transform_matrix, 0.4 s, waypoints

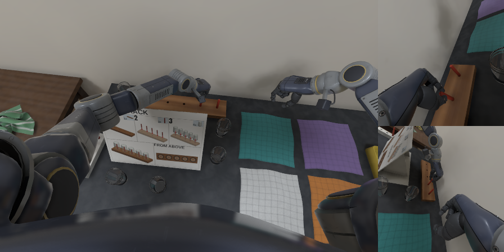R 494 -301 252, 0 -1 -100, 57 82 0, 14, tips 15 26 124, 15 68 126, 6 44 74, -10 40 66, -21 39 59. L 590 -10 98, 1 -2 -100, -71 70 -2, 1, tips 15 -35 124, 16 -57 126, 6 -45 65, -10 -43 57, -22 -41 52. Base. Head 6 64. Camera 96 5 801, 43 4 -90, 10 -99 0
right matrix: -0.824 0.567 0.003 0.494 0.567 0.824 -0.006 -0.301 -0.006 -0.004 -1.000 0.252; gripper: 0.014; thumb: 0.015 0.026 0.124; index: 0.015 0.068 0.126; middle: 0.006 0.044 0.074; ring: -0.010 0.040 0.066; little: -0.021 0.039 0.059
left matrix: -0.705 -0.709 0.008 0.590 -0.709 0.705 -0.016 -0.010 0.006 -0.017 -1.000 0.098; gripper: 0.001; thumb: 0.015 -0.035 0.124; index: 0.016 -0.057 0.126; middle: 0.006 -0.045 0.065; ring: -0.010 -0.043 0.057; little: -0.022 -0.041 0.052
base: 0.000 0.000 0.000
head: 0.101 1.120

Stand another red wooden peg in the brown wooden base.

right matrix: -0.824 0.567 0.003 0.494 0.567 0.824 -0.007 -0.301 -0.006 -0.004 -1.000 0.252; thumb: 0.015 0.026 0.125; index: 0.015 0.067 0.126; little: -0.022 0.039 0.059
left matrix: -0.705 -0.710 0.008 0.590 -0.710 0.705 -0.014 -0.009 0.004 -0.016 -1.000 0.094; gripper: 0.000; thumb: 0.016 -0.044 0.122; index: 0.017 -0.048 0.124; ring: -0.010 -0.042 0.057; little: -0.021 -0.041 0.052
head: 0.101 1.119
